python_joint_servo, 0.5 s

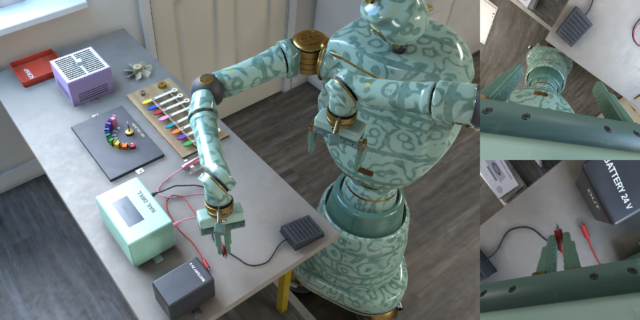R joints 95 38 -94 81 109 -81 20, 608 -200 73, 17 16 -97, 73 -68 1, 11. L joints 139 6 -102 107 152 -87 118, 347 -37 266, 0 0 -100, 0 -100 0, 110. Torso joints 269. Base. Camera 1240 245 1188, -59 -37 -72, -52 85 0
right.servo_j([1.650, 0.661, -1.641, 1.422, 1.910, -1.408, 0.350])
right.gripper.move(0.011)
left.servo_j([2.432, 0.102, -1.782, 1.876, 2.650, -1.527, 2.053])
left.gripper.move(0.110)
torso.move(0.269)
base.move(0.000, 0.000, 0.000)

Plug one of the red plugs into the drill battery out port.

right.servo_j([1.756, 0.540, -1.784, 1.371, 1.833, -1.397, 1.110])
right.gripper.move(0.000)
left.servo_j([2.438, 0.102, -1.779, 1.875, 2.655, -1.531, 2.054])
torso.move(0.268)
